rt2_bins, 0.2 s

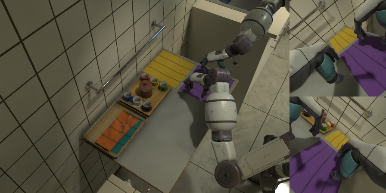R 568 -214 88, 0 0 -100, 100 -5 0, 63, tips 21 16 153, 30 99 155, 6 100 154. L 614 -33 90, 0 -1 -100, -91 42 0, 64, tips 21 -16 153, 30 -100 155, 6 -100 155. Base. Camera 507 987 1278, 24 -58 -78, -94 -35 -2

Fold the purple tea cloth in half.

0 122 106 117 128 128 128 119 128 128 128 128 128 128 128 128 128 122 107 117 128 128 128 117 128 128 128 128 128 128 128 128 128 128 128 128
